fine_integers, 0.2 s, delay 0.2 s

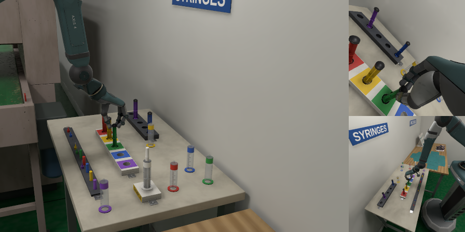R 527 -81 109, 1 0 -100, 98 -20 1, 15, tips 16 30 124, 24 60 125, 6 61 125. Base. Camera -145 -1120 597, 64 69 -34, 74 -67 3
52705,-8149,10855,24308,19755,134,1529,1592,3041,12410,2370,6007,12532,631,6134,12479,0,0,0

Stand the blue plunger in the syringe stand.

53283,-8033,13172,24269,19804,117,3627,1540,2034,12409,2363,7201,12536,637,7220,12485,-3,0,5
